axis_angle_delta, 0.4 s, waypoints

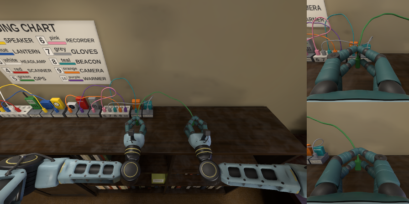R 495 -189 113, 100 1 0, 1 -100 0, 0, tips 19 -2 130, 19 6 132, -19 14 131, -19 -13 131. L 495 79 112, 100 0 0, 0 -100 -1, 0, tips 19 5 130, 19 -8 131, -19 -13 131, -19 13 131. Base. Head 0 43. Camera 136 0 572, 73 0 -68, 0 -100 0

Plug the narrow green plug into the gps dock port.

right position: 0.1 -0.1 -0.1; rotation: -0.57 0.55 -0.61 0.1; thumb: 0.0 2.6 -1.9; index: 0.0 -4.1 -3.5; middle: 0.0 -3.9 -2.8; ring: 0.0 3.9 -2.8
left position: 0.1 -0.1 0.0; rotation: -0.28 0.22 -0.93 0.1; thumb: 0.0 -0.3 -0.1; index: 0.0 0.4 -0.2; middle: 0.0 0.4 -0.2; ring: 0.0 -0.4 -0.1
base: 0.0 0.0 0.0
head: 0.1 0.0
